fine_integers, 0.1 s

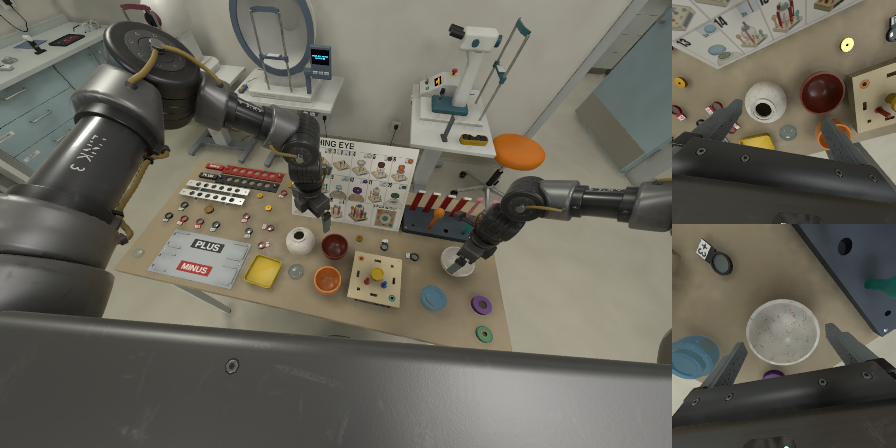R 449 -373 921, 0 0 -100, 75 -66 0, 110. L 514 105 1007, 0 0 -100, -67 -75 -1, 110. Base. Camera 120 5 1583, 54 4 -84, 7 -100 0
44937,-37293,92120,28630,12930,6,10980,51435,10488,100698,-29305,11192,-55,11000,0,0,0

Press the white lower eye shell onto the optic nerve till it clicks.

44846,-37214,90299,28632,12937,23,10980,51471,10500,100683,-29307,11192,-52,11000,0,-1,0
